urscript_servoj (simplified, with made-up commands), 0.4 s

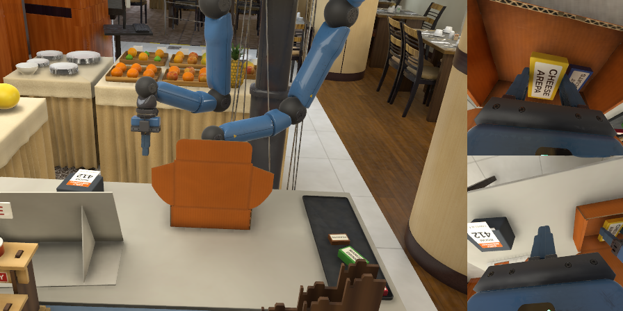R joints 44 -12 125 12 -105 -50, 328 -393 941, 24 4 -97, -17 98 0, 0. L joints -50 20 69 -10 -83 60, 426 -140 834, 19 4 -98, -16 99 0, 57. Torso joints 765. Base. Camera 1702 81 1643, -89 -11 -44, -15 99 6
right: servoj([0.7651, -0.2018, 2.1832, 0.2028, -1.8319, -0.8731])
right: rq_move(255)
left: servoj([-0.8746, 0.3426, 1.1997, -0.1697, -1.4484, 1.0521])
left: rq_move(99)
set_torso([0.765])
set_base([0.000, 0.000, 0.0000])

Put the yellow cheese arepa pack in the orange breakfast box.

left: servoj([-0.8672, 0.3720, 1.0516, -0.1722, -1.3289, 1.0647])
left: rq_move(61)
